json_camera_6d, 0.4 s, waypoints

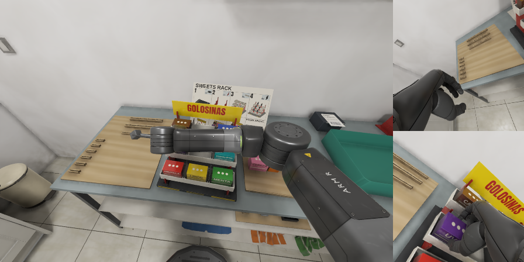R -79 56 607, 3 60 80, 19 -79 58, 31, tips 15 16 124, 15 78 125, 6 45 63, -10 43 56, -22 42 51. L -460 149 308, 0 73 68, 20 67 -72, 18, tips 13 -29 124, 21 -62 125, 4 -62 125, -10 -40 66, -22 -39 60. Base. Camera 610, 0 -73 -68
{"right": {"position": [-0.079, 0.056, 0.607], "rotation": [-0.981, -0.135, 0.139, 0.191, -0.791, 0.581], "gripper": 0.031, "thumb": [0.015, 0.016, 0.124], "index": [0.015, 0.078, 0.125], "middle": [0.006, 0.045, 0.063], "ring": [-0.010, 0.043, 0.056], "little": [-0.022, 0.042, 0.051]}, "left": {"position": [-0.460, 0.149, 0.308], "rotation": [0.979, -0.137, 0.151, 0.204, 0.668, -0.716], "gripper": 0.018, "thumb": [0.013, -0.029, 0.124], "index": [0.021, -0.062, 0.125], "middle": [0.004, -0.062, 0.125], "ring": [-0.010, -0.040, 0.066], "little": [-0.022, -0.039, 0.060]}, "base": [0.000, 0.000, 0.000]}

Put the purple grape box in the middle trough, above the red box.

{"right": {"position": [-0.080, 0.038, 0.585], "rotation": [-0.981, -0.134, 0.139, 0.191, -0.791, 0.581], "gripper": 0.037, "thumb": [0.015, 0.011, 0.124], "index": [0.015, 0.082, 0.125], "middle": [0.006, 0.044, 0.068], "ring": [-0.010, 0.040, 0.059], "little": [-0.021, 0.039, 0.054]}, "left": {"position": [-0.460, 0.149, 0.308], "rotation": [0.979, -0.136, 0.151, 0.204, 0.668, -0.715], "gripper": 0.018, "thumb": [0.014, -0.029, 0.125], "index": [0.021, -0.062, 0.125], "middle": [0.005, -0.062, 0.125], "ring": [-0.010, -0.040, 0.067], "little": [-0.021, -0.039, 0.060]}, "base": [0.000, 0.000, 0.000]}
